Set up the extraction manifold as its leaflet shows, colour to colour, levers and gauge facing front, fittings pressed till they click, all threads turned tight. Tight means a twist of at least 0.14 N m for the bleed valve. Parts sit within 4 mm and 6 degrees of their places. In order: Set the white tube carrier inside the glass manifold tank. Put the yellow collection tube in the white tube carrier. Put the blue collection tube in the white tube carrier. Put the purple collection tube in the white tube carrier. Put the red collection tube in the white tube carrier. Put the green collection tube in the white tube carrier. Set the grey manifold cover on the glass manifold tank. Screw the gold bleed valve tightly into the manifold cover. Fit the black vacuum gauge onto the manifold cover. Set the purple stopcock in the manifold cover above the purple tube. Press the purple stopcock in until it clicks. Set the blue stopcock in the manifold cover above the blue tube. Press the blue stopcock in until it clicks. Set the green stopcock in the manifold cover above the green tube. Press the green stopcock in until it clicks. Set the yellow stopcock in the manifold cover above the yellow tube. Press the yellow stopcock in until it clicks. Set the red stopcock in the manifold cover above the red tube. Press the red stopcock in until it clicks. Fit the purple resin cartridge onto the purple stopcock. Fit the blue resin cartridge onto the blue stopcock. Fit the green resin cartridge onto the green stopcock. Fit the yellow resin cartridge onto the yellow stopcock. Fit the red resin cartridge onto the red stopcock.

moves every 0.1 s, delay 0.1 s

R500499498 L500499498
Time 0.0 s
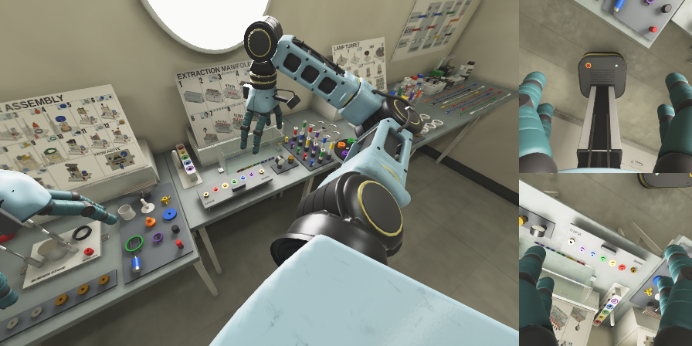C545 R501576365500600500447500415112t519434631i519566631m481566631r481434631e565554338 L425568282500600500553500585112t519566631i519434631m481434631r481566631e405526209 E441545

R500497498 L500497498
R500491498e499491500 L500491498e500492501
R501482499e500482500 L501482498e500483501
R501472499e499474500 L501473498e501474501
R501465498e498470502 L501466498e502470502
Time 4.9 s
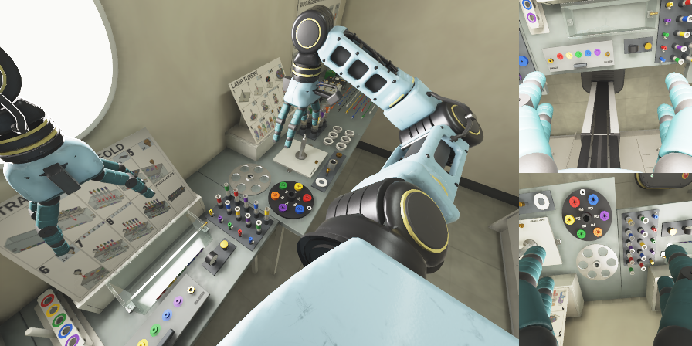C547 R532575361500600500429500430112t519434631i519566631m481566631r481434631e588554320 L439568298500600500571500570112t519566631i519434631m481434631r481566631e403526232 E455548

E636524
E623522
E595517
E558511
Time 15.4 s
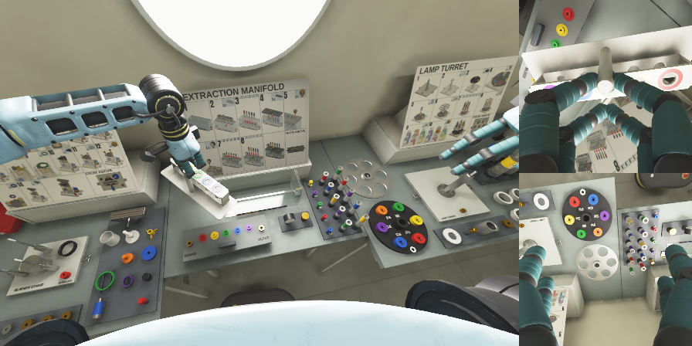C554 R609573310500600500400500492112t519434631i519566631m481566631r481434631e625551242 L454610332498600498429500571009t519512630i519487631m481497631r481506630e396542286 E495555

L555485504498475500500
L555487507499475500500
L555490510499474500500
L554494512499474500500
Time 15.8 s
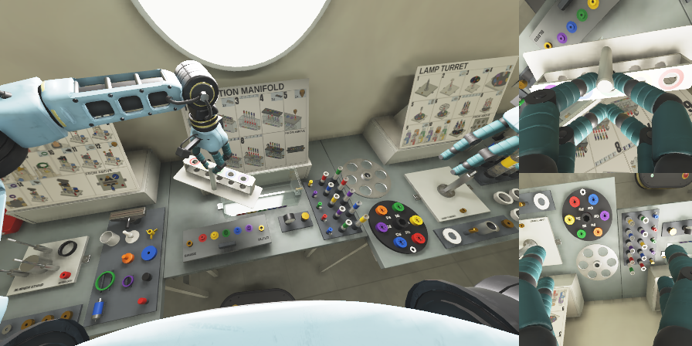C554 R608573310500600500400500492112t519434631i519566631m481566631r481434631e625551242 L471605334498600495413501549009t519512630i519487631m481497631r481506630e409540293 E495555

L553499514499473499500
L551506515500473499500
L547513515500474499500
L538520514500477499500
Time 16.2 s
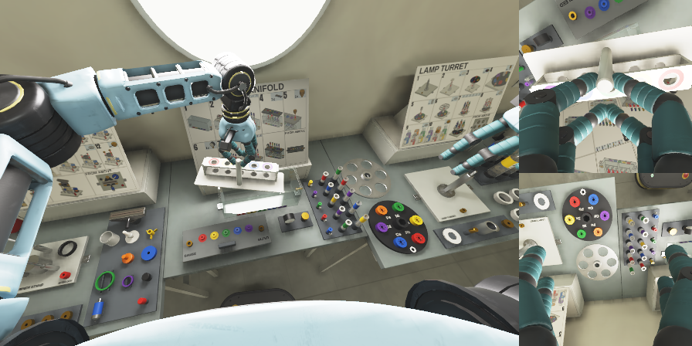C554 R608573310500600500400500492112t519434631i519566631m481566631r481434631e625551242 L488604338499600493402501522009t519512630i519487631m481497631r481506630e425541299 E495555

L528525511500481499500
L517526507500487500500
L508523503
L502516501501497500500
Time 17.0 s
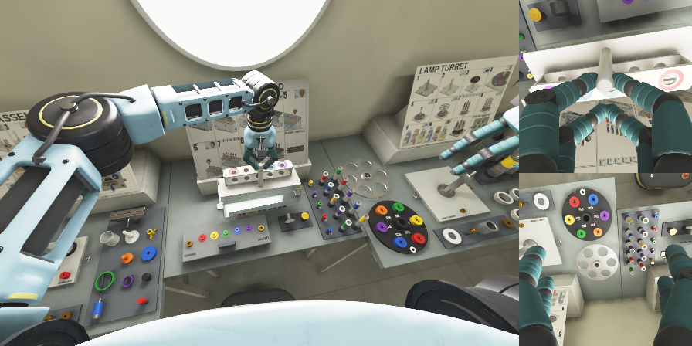C554 R608573309500600500400500492112t519434631i519566631m481566631r481434631e625551242 L500615342501600493400501497009t519512630i519487631m481497631r481506630e438548301 E495555

L499503499501500498500
L499508499501501497500
L499512499501501497500
L499514499500501497500
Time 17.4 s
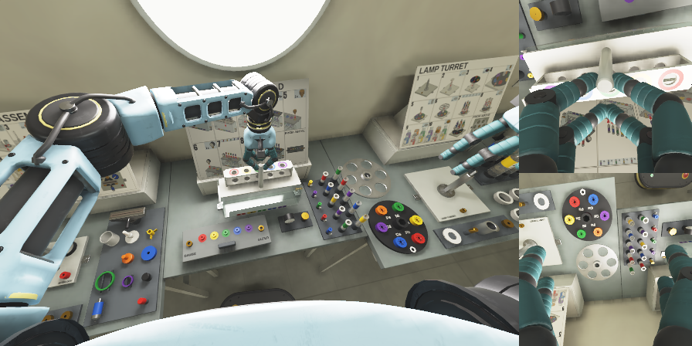C554 R608573309500600500400500492112t519434631i519566631m481566631r481434631e625551242 L500617343502600493400502497009t519512630i519487631m481497631r481506630e437548301 E495555

L498515502
L497515504500500499500
L498515505
L498517503t500477488i500538474
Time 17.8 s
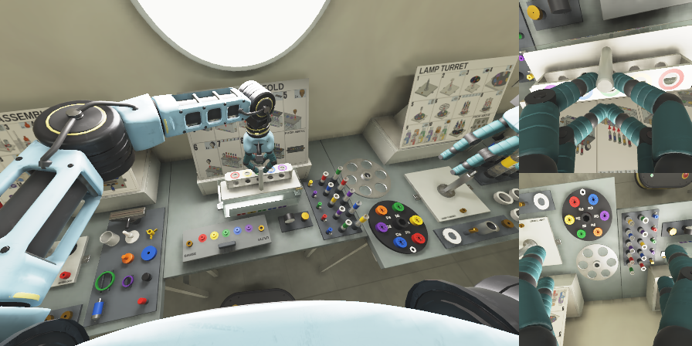C554 R608573309500600500400500492112t519434631i519566631m481566631r481434631e625551242 L499622343505600493400505498009t519512630i519487631m481497631r481506630e437551301 E495555

L499525501
L499533499
L499541498
L499544497
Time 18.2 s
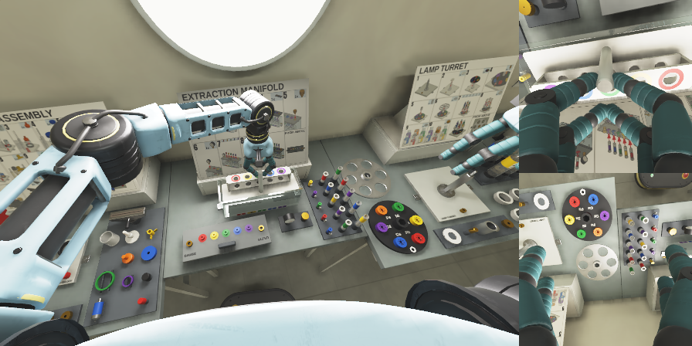C554 R608573309500600500400500492112t519434631i519566631m481566631r481434631e625551242 L499629345505600493400505498009t519512630i519487631m481497631r481506630e439555300 E495555

L499545497
L499541497
L500532496502500500500
L500522496503500500500
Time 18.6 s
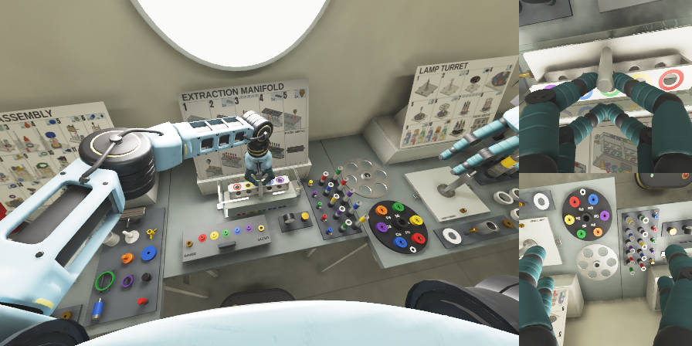C554 R608573309500600500400500492112t519434631i519566631m481566631r481434631e625551242 L499643344505600493400504498009t519512630i519487631m481497631r481506630e443563299 E495555

L500513494505500501500
L501508492507500501500
L501505490510500502500
L501504489510500502500
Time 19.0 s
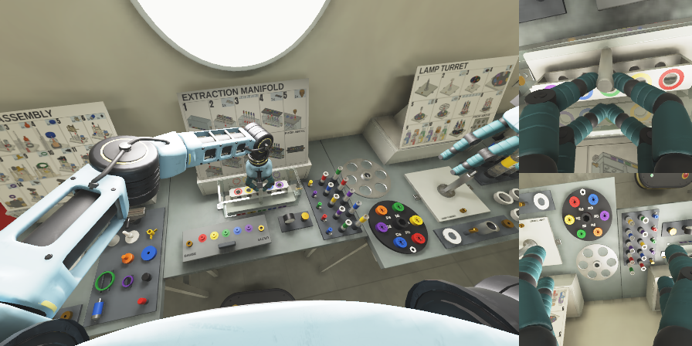C554 R608573309500600500400500492112t519434631i519566631m481566631r481434631e625551242 L500649343504600496400504498009t519512630i519487631m481497631r481506630e443566298 E495555

L500502491508500501500
L500501494
hold
hold
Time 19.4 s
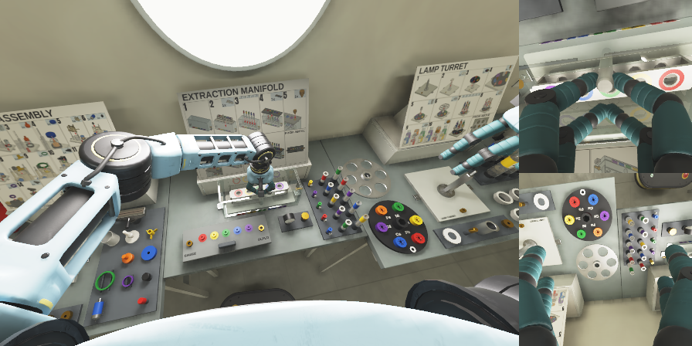C554 R608573310500600500400500492112t519434631i519566631m481566631r481434631e625551243 L500651341502600507400502499009t519512630i519487631m481497631r481506630e440564299 E495555

hold
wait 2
R499501499500499499500
R500503501
R500507503501497497500
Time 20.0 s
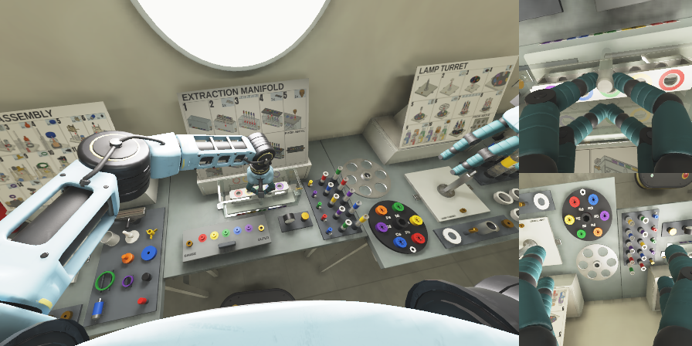C554 R608573310500600500400500492112t519434631i519566631m481566631r481434631e625551242 L500651341502600507400502499009t519512630i519487631m481497631r481506630e440564299 E495555

R501511506502496496500
R502515508502493494500e499504502
R503519510502492493500e499506504
R503523511503489492500e499507504
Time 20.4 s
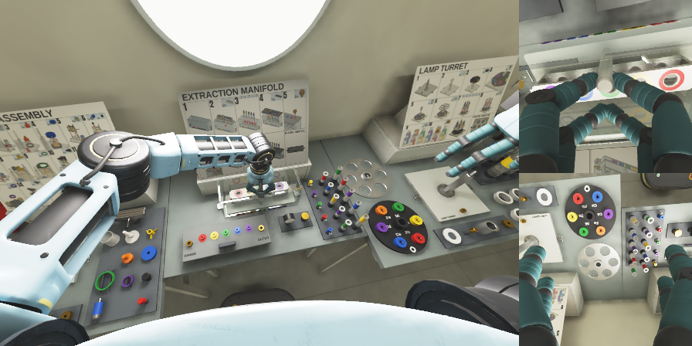C554 R609576311503600501401503489112t519434631i519566631m481566631r481434631e625551243 L500651341502600507400502499009t519512630i519487631m481497631r481506630e440564299 E495555

R503526513503487490500e499506504
R502529515504485489500e499508503
R502532517504482487500e499509504
R500534518504479486500e499509504
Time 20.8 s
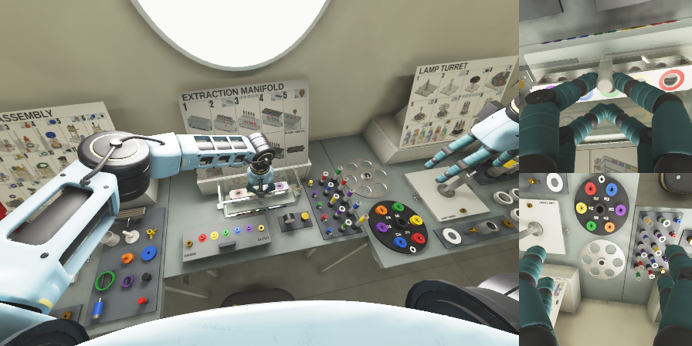C554 R611585316513599504404514476112t519434631i519566631m481566631r481434631e624554244 L500651341502600507400502499009t519512630i519487631m481497631r481506630e440564299 E495555

R498535519504475484500e499509504
R495536520504472483500e498511506
R491536521504468482500e498512506
R487536522504465481500e498513506
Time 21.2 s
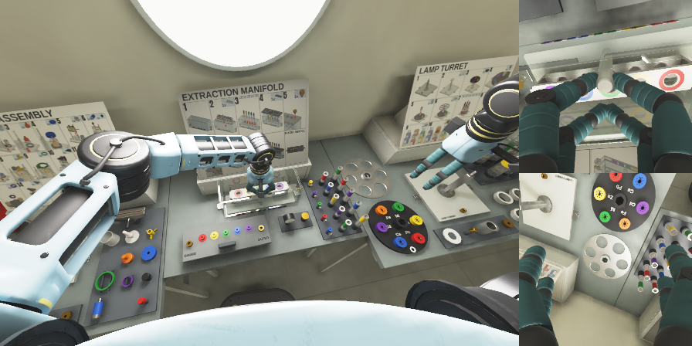C554 R611596322527596513416529454112t519434631i519566631m481566631r481434631e624557245 L500651341502600507400502499009t519512630i519487631m481497631r481506630e440564299 E495555

R481535523504461480500e497514508
R474533524504457478500e498512508
R467529525505450474500e497512508
R463520526505441465500e498507508
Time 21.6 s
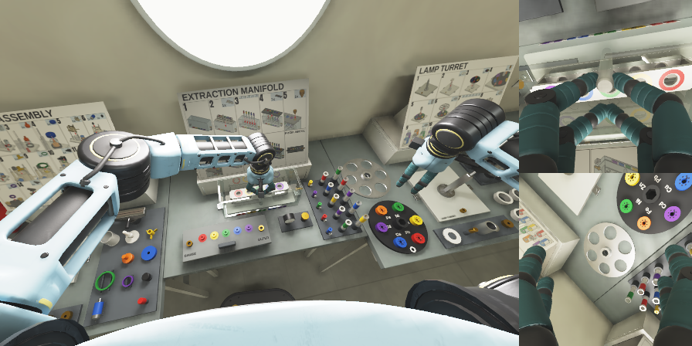C554 R608606329537589526443544431112t519434631i519566631m481566631r481434631e623560248 L500651341502600507400502499009t519512630i519487631m481497631r481506630e440564299 E495555

R465507526505434452500e499500507
R470491523505432439500e502487506
R474477519505434429500e502475508
R472468514506437423500e502465511
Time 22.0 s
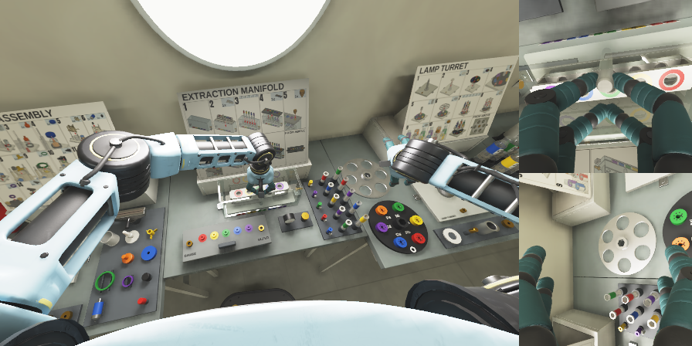C554 R598610340545566560525555420112t519434631i519566631m481566631r481434631e623560250 L500651341502600507400502499009t519512630i519487631m481497631r481506630e440564299 E495555

R464464512510440422500e501460512 Lt500478489i501538473
R451467512514439427500
R437479512516435440500e497461513
R431496509510433459500e497469506
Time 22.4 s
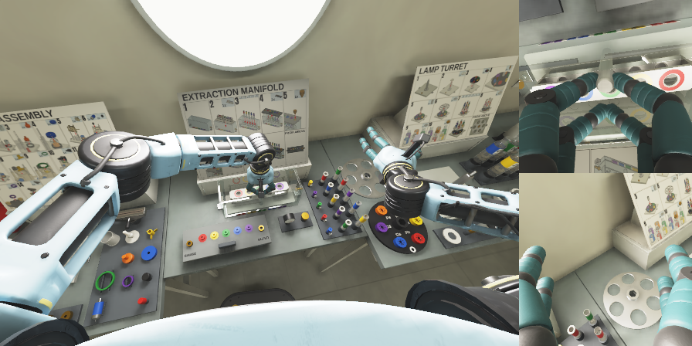C554 R590601345536530588590514458112t519434631i519566631m481566631r481434631e624549254 L500651341502600507400502499009t519512630i519487631m481497631r481506630e440564299 E495555

R435514502498438479500e499480498
R446525492484447495500e500488492
R456531481472458504500e502493488
R465531471464467508500e502499486
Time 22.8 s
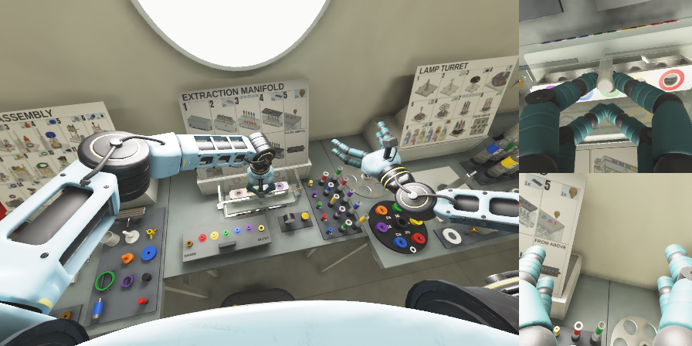C554 R566600348473518595592475531112t519434631i519566631m481566631r481434631e623541255 L500651341502600507400502499009t519512630i519487631m481497631r481506630e440564299 E495555

R473530464459476507500e503502485
R481528459457483504500e503505486 Le501501499
R491527457457489499500e502507488
R500526457458494495500e502509490
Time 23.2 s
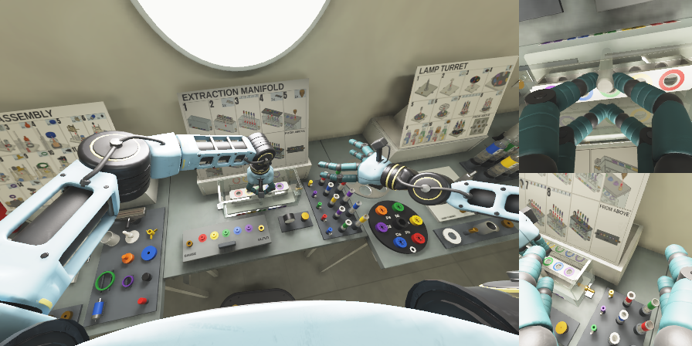C554 R556611339445547569578500563112t519434631i519566631m481566631r481434631e624541250 L500651341502600507400502499009t519512630i519487631m481497631r481506630e440564299 E495555

R511524459460499490500e502510491
R519521462462504486500e501511495
R526518465465507483500e502510495
R531514469469510481500e502511497
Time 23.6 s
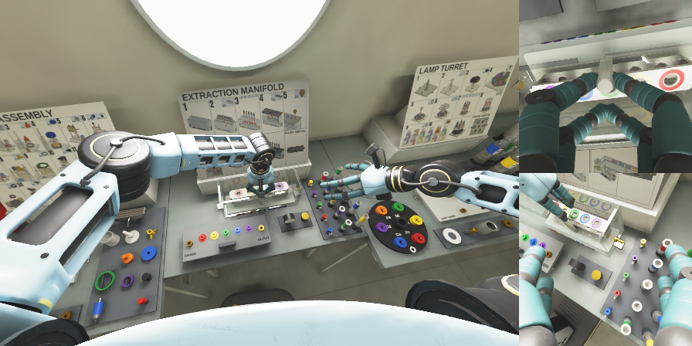C554 R557619325446575539576522561112t519434631i519566631m481566631r481434631e624543247 L500651341502600507400502499009t519512630i519487631m481497631r481506630e440564299 E495555

R534510472473512480500e502510497
R535505476476514480500e501509500
R534502479480515480500e501507501
R533499482483515480500e501507503 Li501538473
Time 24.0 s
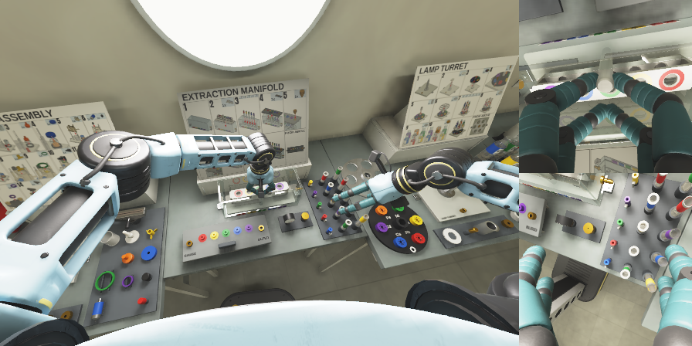C554 R568624316466592518586523545112t519434631i519566631m481566631r481434631e625545245 L500651341502600507400502499009t519512630i519487631m481497631r481506630e440564299 E495555

R530497485486514481500e501506502 Li501538473
R527495488489513483500e501506503 Li501538473
R523494490492511485500e501505503 Li501538473
R519494492494510488500e501504502 Li501538472
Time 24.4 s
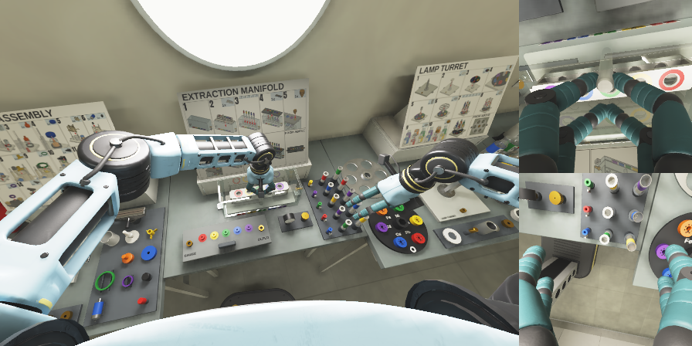C554 R579624310487599506595511529112t519434631i519566631m481566631r481434631e625547245 L500651341502600507400502499009t519512630i519487631m481497631r481506630e440564299 E495555

R514494494495508490500e500503503
R509496495e500502504
R505497497498503496500e500501503 Li501538473
Re500501502 Li501538473
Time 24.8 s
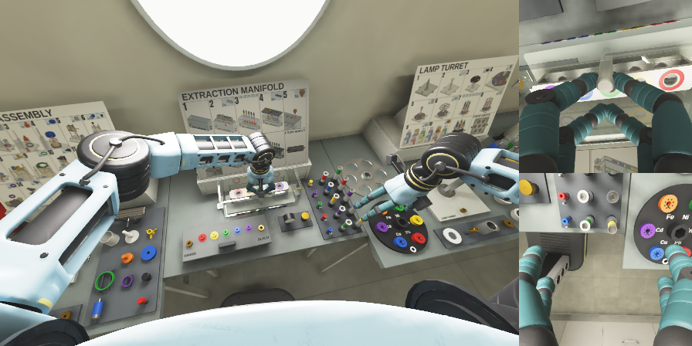C554 R584623308498600501598502520112t519434631i519566631m481566631r481434631e625547245 L500650341502600507400502499009t519512630i519487631m481497631r481506630e440563299 E495555

Li501538473
Li501538473
Li501538473
Li501538473
Li501538473
Li501538473
Li501538473
R498499497 Li501538473
Li501538473
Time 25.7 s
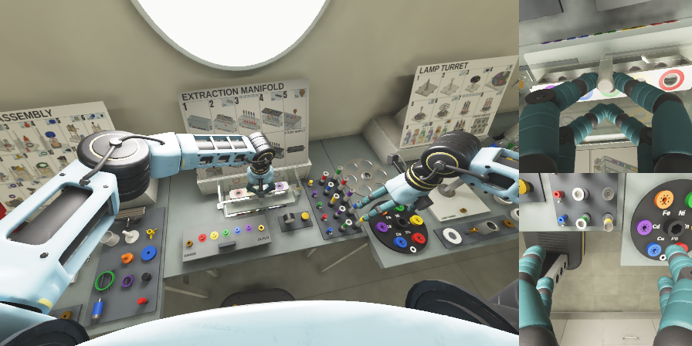C554 R585622308500600500598500518112t519434631i519566631m481566631r481434631e625547245 L500651341502600507400502499009t519512630i519487631m481497631r481506630e440563299 E495555

Li501538473
Li501538473
Li501538473
R499499499 Li501538473
Li501538473
R499500499t500507500i500493500m500493500r500507500 L499500499t500484493i501529483m500526483r500475484
R500507500497500499500t500512500i500488500m500488500r500512500 Lt500495498i500509496m500508496r500492496
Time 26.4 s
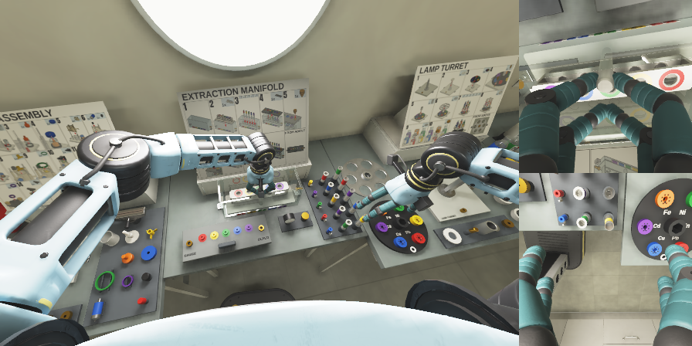C554 R585622308500600500598500518112t519434631i519566631m481566631r481434631e625547245 L500651341502600507400502499009t519512630i519487631m481497631r481506630e440563299 E495555

R501515500493500498500t500512500i500489500m500489500r500512500 L499499499t500501500i500499500m500499500r500501500
R502528501488500497500t500511500i500489500m500489500r500511500 Lt500503500i500497500m500497500r500503500
R503537502485500497500t500511500i500489500m500489500r500511500 L499497499t500505500i500495500m500494500r500506500
R503541502486500497500t500511500i500489500m500489500r500511500 L499489499t500512500i500488500m500483500r500514500
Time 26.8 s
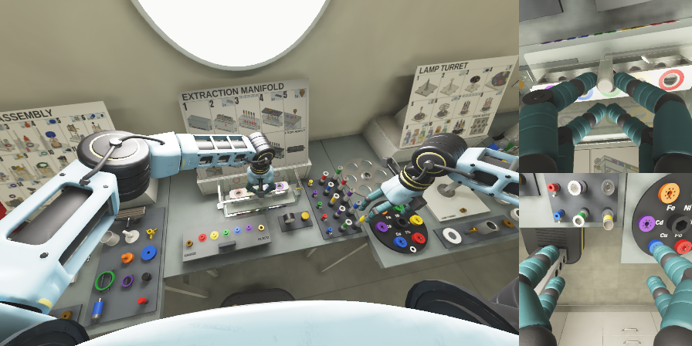C554 R585626308501600494598500518090t519448631i519554631m481554631r481447631e624549250 L500650341502600507400502499014t519515631i519485631m481494631r481509631e440564299 E495555

R502538502489500498500t500511500i500489500m500489500r500511500 L498479498t500510500i500491500
R501529500t500511500i500489500m500489500r500511500 L495471495500503500500t500504500i500496500e491480504
R500519499t500511500i500489500m500489500r500511500 L489468490499508500500
R499510498t500512500i500489500m500489500r500511500 L477468481499516500500r500502500
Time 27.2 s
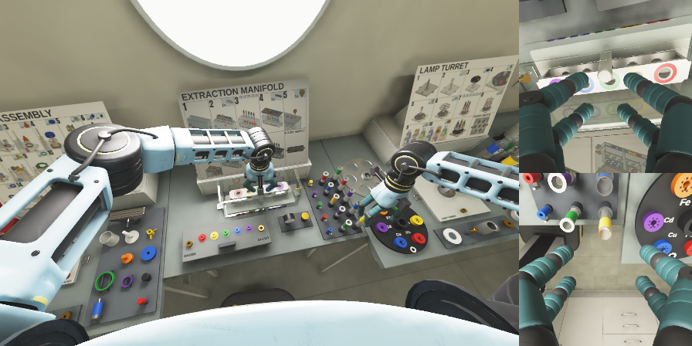C554 R586639308503598480598501518060t519463631i519539632m481539632r481461632e622555259 L499645340502600507400502500032t519524631i519476631m481479631r481521631e438560299 E495555

Rt500512500i500489500m500489500r500512500 L465469472498524501500
Rt500513500i500488500m500488500r500512500 L456471465498531501500
R498500499t500506499i500487499m500487499r500512499 L450474461498536501500
Rt500505499i500494499m500494499r500506499 L448477458498538502500
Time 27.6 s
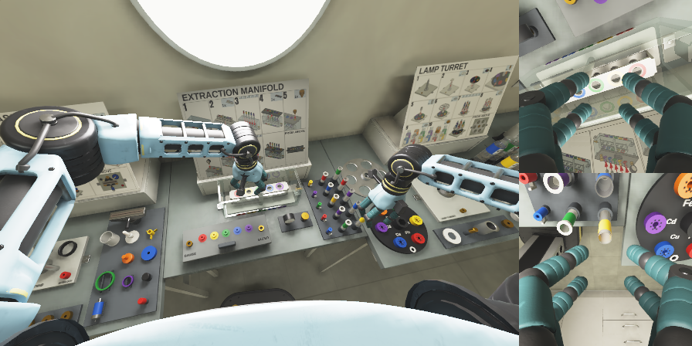C554 R586642308503598480598500518032t519478632i519527632m481527632r481474632e622555260 L489635332504600505403502525031t519523631i519477631m481477631r481523631e425552299 E495555

Rt500501499i500497499m500497499 L447479457498539502500
Rt500507498i500491497m500491497r500509497 L447481456498539502500
Rt500499500i500499500m500499500r500501500 L446482456498539502500
Rt500507498i500487496m500487496r500513496 L446484456498539503500
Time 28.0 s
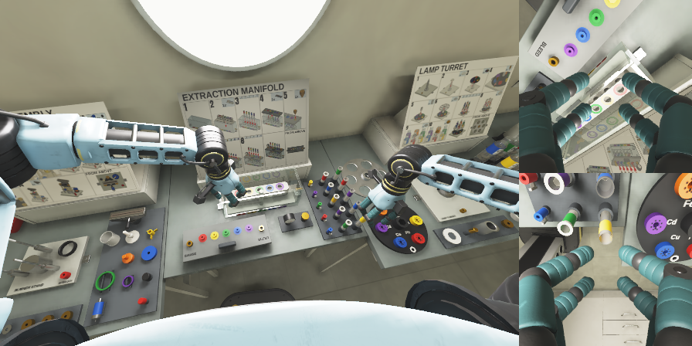C554 R587642308503598480598500518019t519483630i519518630m481518630r481482630e622556261 L473629320504600503421501562031t519523631i519477631m481477631r481523631e407546293 E495555

Rt500499501i500501501m500501501r500499501 L446486456498540503500e452487461
Rt500507498i500490497m500490497r500510497 L446488456498540503500e455488457
Rt500496501i500505502m500505502r500495502e500498503 L449491457499538503500
Rt500496501r500495502 L457496463499532502500
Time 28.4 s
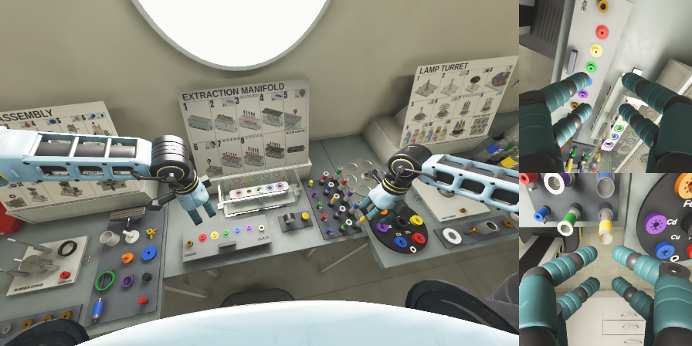C554 R587641308503598480598500518013t519485630i519514629m481514629r481486629e622555261 L459625309502600501449500586031t519523631i519477631m481477631r481523631e391541281 E495555

Rt500495502 L467501471499525502500
L479506481499516502500
L488509490
L495508495
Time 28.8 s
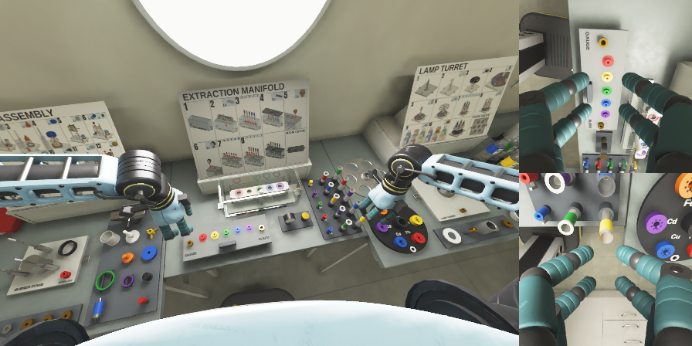C554 R587641309503598480598500518021t519481631i519518631m481518631r481482631e622555261 L447625299501600500478500598031t519523631i519477631m481477631r481523631e382541270 E495555

L498505498
hold
hold
hold
R500509498
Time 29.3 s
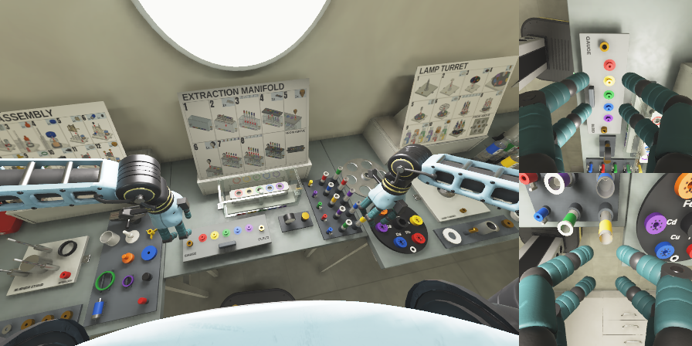C554 R587641309503598480598500518021t519481631i519518631m481518631r481481631e622555261 L446626298500600500480500598031t519523631i519477631m481477631r481523631e381542269 E495555

R500518498
R499523498
R500522499
R499515499
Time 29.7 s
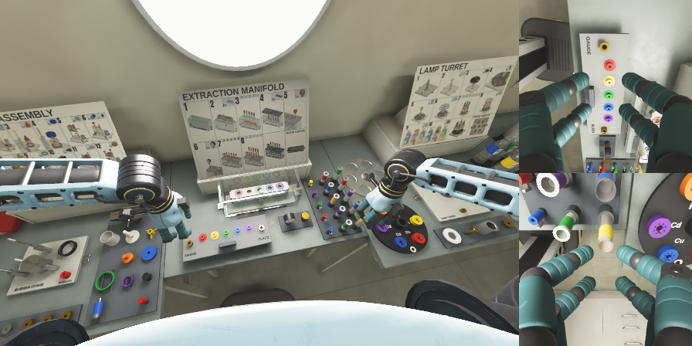C554 R587647308503598479598500518021t519481631i519518631m481518631r481481631e621556262 L446626298500600500480500598031t519523631i519477631m481477631r481523631e381542270 E495555

hold
hold
hold
R500500499
hold
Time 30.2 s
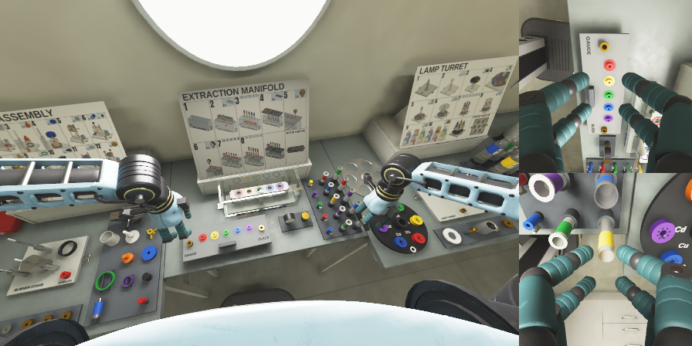C554 R587650308503598480598500518021t519481631i519518631m481518631r481481631e621557264 L446626298500600500480500598031t519523631i519477631m481477631r481523631e381542270 E495555

Rt500505500i500496500m500496500r500505500
hold
Rt500505500i500496500m500496500r500505500
Rt500504500i500496500m500496500r500504500
Rt500502499i500497499m500498499r500503499
